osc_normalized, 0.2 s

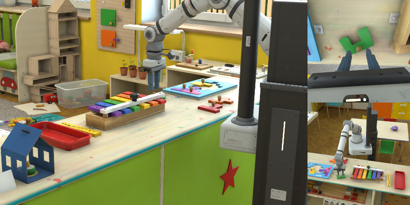R 249 629 59, 0 0 -100, -99 14 0, 36. Base. Camera -1676 -241 562, 88 40 -26, 42 -91 2

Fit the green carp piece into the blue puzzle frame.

[-0.001, 0.001, -0.026, 0.000, 0.000, 0.000, 0.34, 0.000, 0.000, 0.000]
